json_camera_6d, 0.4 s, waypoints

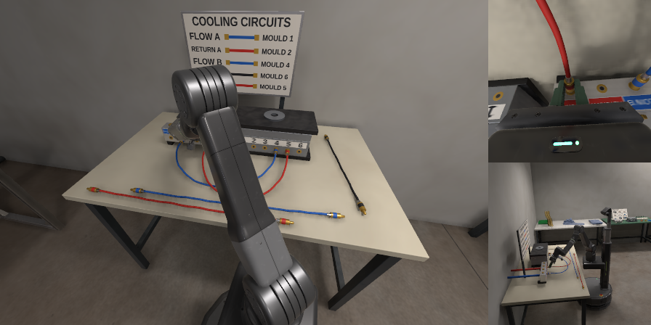R -179 -90 906, 9 36 93, -98 -12 14, 18. Base. Camera 571, 0 -77 -64
{"arm": {"position": [-0.179, -0.090, 0.906], "rotation": [-0.160, 0.926, -0.343, -0.983, -0.118, 0.139], "gripper": 0.018}, "base": [0.000, 0.000, 0.000]}

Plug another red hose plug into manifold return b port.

{"arm": {"position": [-0.176, -0.100, 0.918], "rotation": [-0.161, 0.927, -0.339, -0.983, -0.119, 0.141], "gripper": 0.000}, "base": [0.000, 0.000, 0.000]}
